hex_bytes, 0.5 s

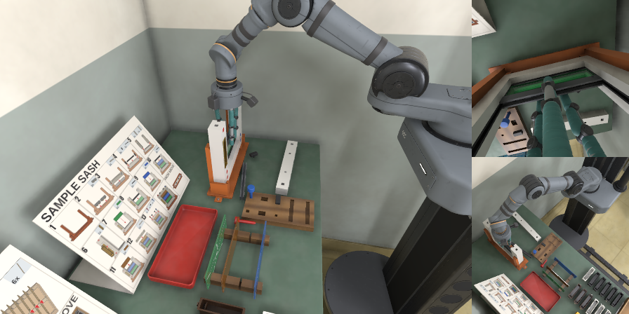R -42 565 795, -1 100 0, -30 0 95, 35. Base. Camera 1468, -2 64 77, 100 3 0

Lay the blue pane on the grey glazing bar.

7C67725F6800800800BA1800800800
